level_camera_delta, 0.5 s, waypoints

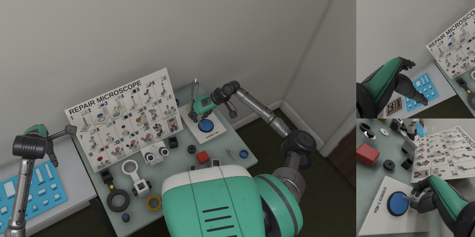R 114 1177 761, -7 99 12, -97 -3 -25, 18, tips 15 30 125, 24 63 126, 6 64 125, -10 40 66, -22 39 59. L -380 888 459, 0 100 0, 48 0 -88, 96, tips 15 12 123, 21 -106 124, 4 -106 125, -13 -107 122, -28 -104 102. Base. Camera 1229, 2 84 54, 100 -2 0

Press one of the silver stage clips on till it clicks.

R500500499493600513500t500500500m500500500r500500500l500500500 L500500500500500500500 B500500500
